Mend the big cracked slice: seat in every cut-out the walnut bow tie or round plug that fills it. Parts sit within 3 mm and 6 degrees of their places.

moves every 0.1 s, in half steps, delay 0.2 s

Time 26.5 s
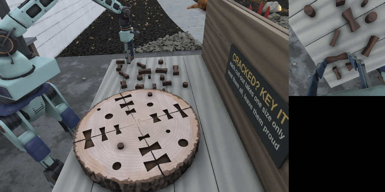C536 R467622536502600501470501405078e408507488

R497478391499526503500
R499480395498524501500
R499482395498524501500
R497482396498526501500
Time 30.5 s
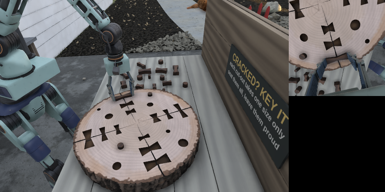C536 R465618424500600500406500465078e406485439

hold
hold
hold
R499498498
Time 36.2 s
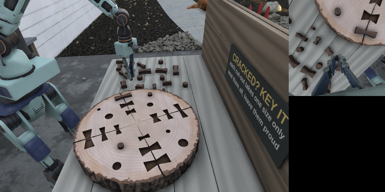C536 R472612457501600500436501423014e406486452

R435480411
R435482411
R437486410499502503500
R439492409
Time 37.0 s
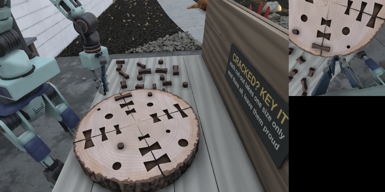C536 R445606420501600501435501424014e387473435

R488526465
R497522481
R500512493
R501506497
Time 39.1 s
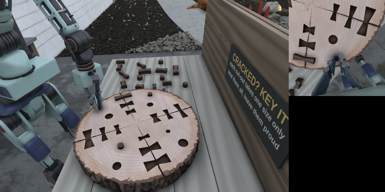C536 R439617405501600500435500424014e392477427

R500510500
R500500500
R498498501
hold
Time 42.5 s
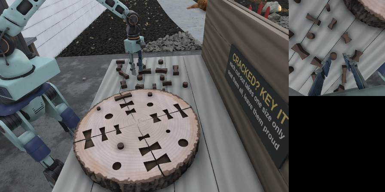C536 R481621487500600499435499424049e414500468

R502508503
R500502500
hold
hold
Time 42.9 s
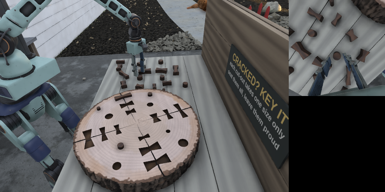C536 R483625490500600499435499424049e416503469

hold
R500512500
R502524499500498500500
R502526499
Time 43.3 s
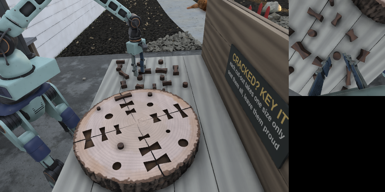C536 R483625490501600499435500424049e416503469

R500518500
R500510500
R500504500
hold
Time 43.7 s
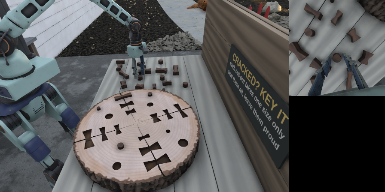C536 R483630490500600499436500423049e417506470

R500500500500500500460
R500500500500500500460
R500500500500500500460
R500500500500500500460
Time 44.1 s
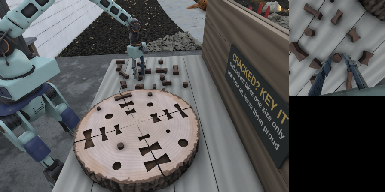C536 R483631490500600499436500423045e417506470

hold
hold
hold
hold
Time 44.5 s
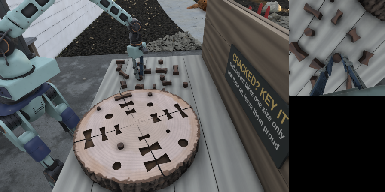C536 R483631490500600499436500423032e417506470

R498482494
R494464484
R485450464
R478448445
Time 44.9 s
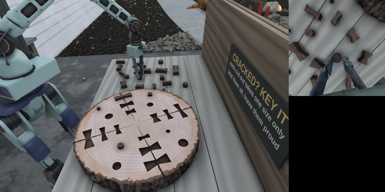C536 R483628490501600499436500423032e417505469

R474448429
R471454418
R469462415
R467466411
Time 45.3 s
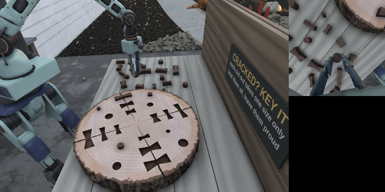C536 R479618479501600499436500423032e411494462

R466470410
R466474407
R467478409
R467480409
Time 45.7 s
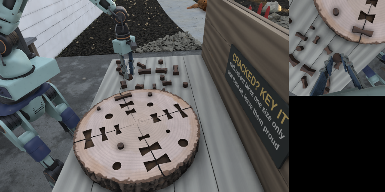C536 R470610457501600500436500423032e404485452

R466482407
R467484404
R470488405
R471494406
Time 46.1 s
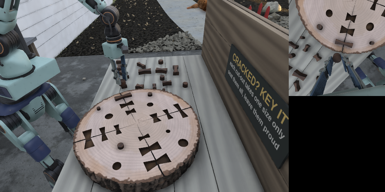C536 R463606436501600499436500423032e398479443

R469498403
R470500402
R473508402
R476516407
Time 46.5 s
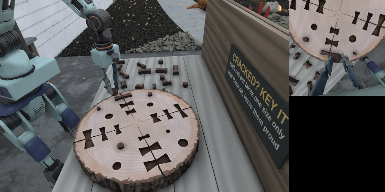C536 R456604416500600499436500423032e393476434

R485524424
R491528443
R498526465
R502520482
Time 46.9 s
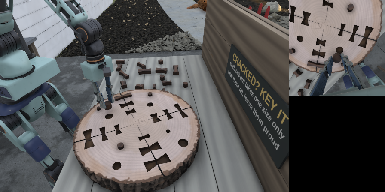C536 R452607399500600500436500423032e394478426

R503510493
R502504499
R500502500
hold
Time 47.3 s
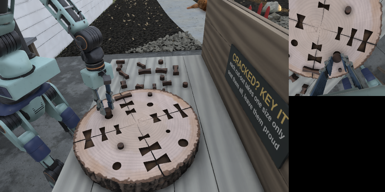C536 R452612393500600499436499423032e396480423

hold
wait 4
R502506499
R504512495
R502512496
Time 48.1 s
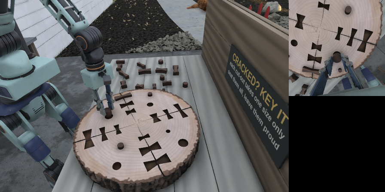C536 R452612393500600499436499423032e396480423

R502510499
R500516500
R500522500
R500528500
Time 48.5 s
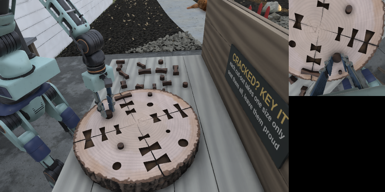C536 R452615393500600499436499423032e398482422

R498534501
R498530501
hold
R498512501e509506506
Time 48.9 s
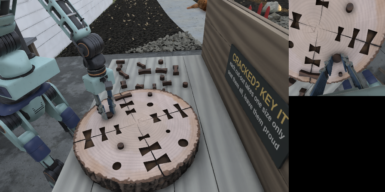C536 R452618393501600499436500423032e400483421

R498502501
hold
R498500501
hold
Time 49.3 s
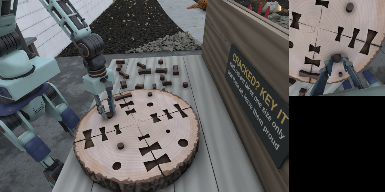C536 R452618393501600499436500423032e400483422

hold
R498500501501500502511
hold
hold
hold
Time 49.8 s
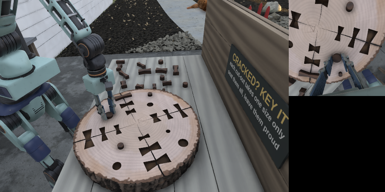C536 R452618393500600499436500423040e400483422

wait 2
R501480504
R501458512
R498444533500496500500
R497440557500492500533
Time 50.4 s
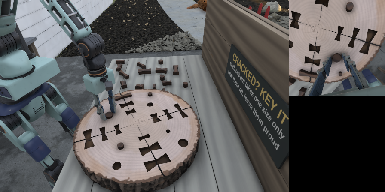C536 R452616393500600499436499423043e399483422

R500448582500488500500
R497464599500486500500
R498478608500484500500
R494486610500484500500
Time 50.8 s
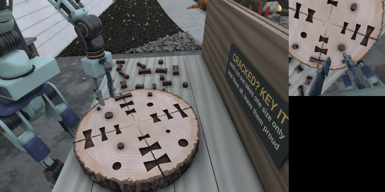C536 R452604405500600499440500420054e391475430

R495494612501484502500
R497500610501486502500
R496504609501486502500
R495506612500484500500
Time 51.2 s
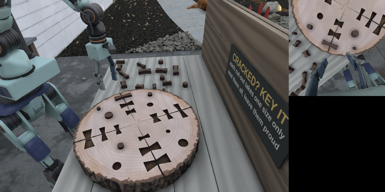C536 R451600429501600499450499413076e386472439

R496510609502484499500
R495514607502484499500
R497518606503486501500
R497518610501486502500
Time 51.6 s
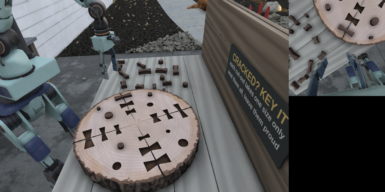C536 R450602453501600499461499408076e387472447

R496520609500484500500
R495522607502484499500
R497526606502484499500
R498528608502486499500
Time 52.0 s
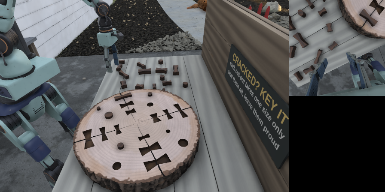C536 R450606477500600499471499404076e390475456

R496530609502486499500
R497530603502486499500
R497536606502484499500
R495540600502486499500
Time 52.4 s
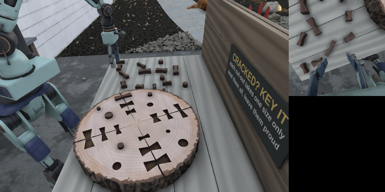C536 R449612500501600499482499402076e395481467

R496538584502488499500
R499534566502490499500
R500530546502494499500
R499524527502496499500
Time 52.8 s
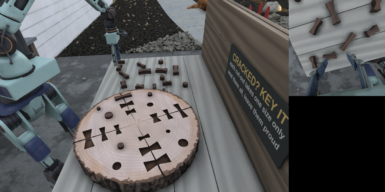C536 R448620522501600499493499400076e400491479

R501516512
R501510504
hold
hold
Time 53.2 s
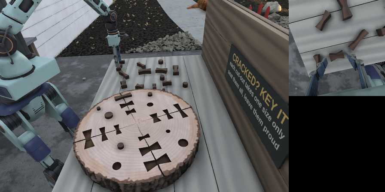C536 R448625529501600499496499400076e401496484

hold
hold
R499512498
R499522498
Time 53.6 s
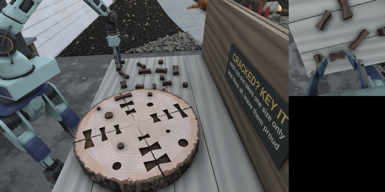C536 R448626529501600500496500400076e402496484

R500524500
R500516500
R500510500
R500506500
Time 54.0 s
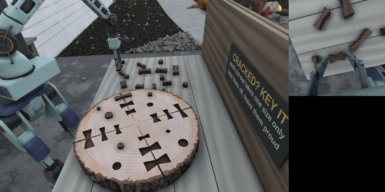C536 R448630529501600500496500400076e403498485

R500502500
hold
R500498500500500500460
R500500500500500500460
R500500500500500500460
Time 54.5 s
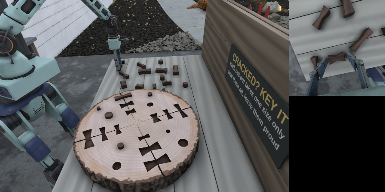C536 R448631529501600500496500400076e403499486

R500500500498500501460
R500500500500500500460
R500500500500500500490
R500500500501500502490
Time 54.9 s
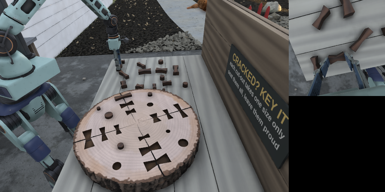C536 R448631529501600499496499400059e403499486

R500500500500500500490
hold
R500500500500500500500
hold
